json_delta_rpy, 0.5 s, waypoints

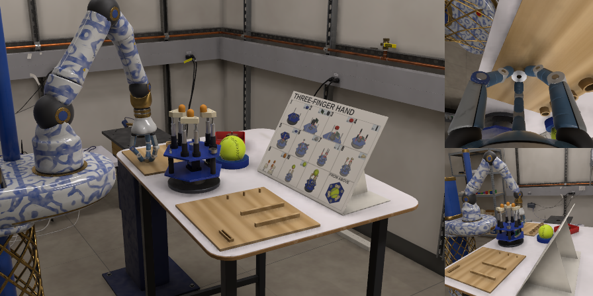R 389 181 27, 2 -6 -100, 100 -1 2, 24, tips 0 -19 147, 17 10 147, -18 10 147. Base. Camera -172 -1566 650, 42 85 -31, 89 -45 -1

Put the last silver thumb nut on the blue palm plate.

{"arm": {"position": {"x": -5.6, "y": -5.9, "z": 26.7}, "rotation": {"roll": 0.0, "pitch": 0.0, "yaw": 1.0}, "grip": 0.05, "thumb": {"thumb_x": 0.0, "thumb_y": 8.5, "thumb_z": -4.3}, "index": {"index_x": -12.1, "index_y": -7.1, "index_z": -6.0}, "middle": {"middle_x": 10.4, "middle_y": -6.0, "middle_z": -5.4}}, "base": {"forward": 0.1, "left": 0.0, "turn_left": 0.0}}
